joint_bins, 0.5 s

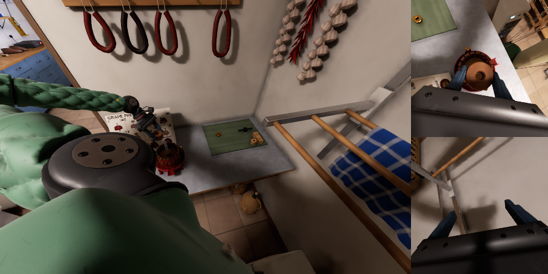R joints 58 143 -24 131 -66 68 -121, 332 -595 1639, 59 -32 -74, 67 71 23, 110. L joints 68 123 -101 123 -54 51 -90, 298 644 1067, 24 -52 -82, -91 -41 0, 54. Torso joints 858. Base. Head 46 46. Camera 105 60 1619, 49 50 -72, 72 -70 0

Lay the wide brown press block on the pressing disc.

128 128 129 128 128 128 128 255 124 120 125 135 121 114 139 103 128 128 128 128 128 128
